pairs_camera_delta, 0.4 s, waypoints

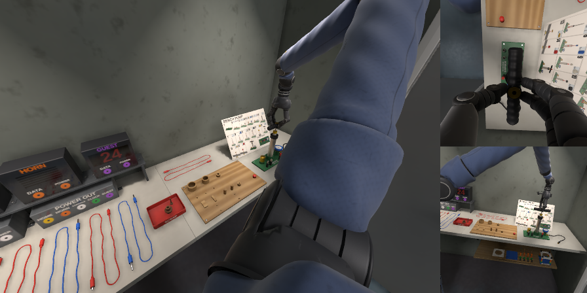R 356 -140 981, 0 83 56, -58 -45 67, 23, tips 0 -22 176, 15 23 178, -15 23 177. Base. Head -57 33. Camera 701, 0 -83 -55

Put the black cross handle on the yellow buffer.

position x=+0 y=+16 z=+11 grip=-15 thumb thumb_x=+0 thumb_y=+14 thumb_z=-5 index index_x=+0 index_y=-11 index_z=-4 middle middle_x=+0 middle_y=-10 middle_z=-4 | base forward=+0 left=+0 turn_left=+0.0
